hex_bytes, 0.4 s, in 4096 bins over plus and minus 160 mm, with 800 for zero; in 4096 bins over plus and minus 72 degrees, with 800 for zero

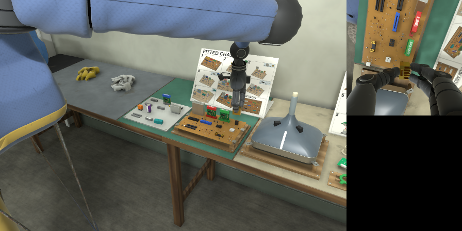R 251 634 1063, 3 100 2, 36 -3 93, 21, tips 0 -21 176, 15 22 178, -15 22 178. Base. Camera 1520, -3 53 85, 100 6 0

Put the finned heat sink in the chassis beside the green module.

7CF7F990F7FC7FB8EFF5F800800800800800800800800800800800800
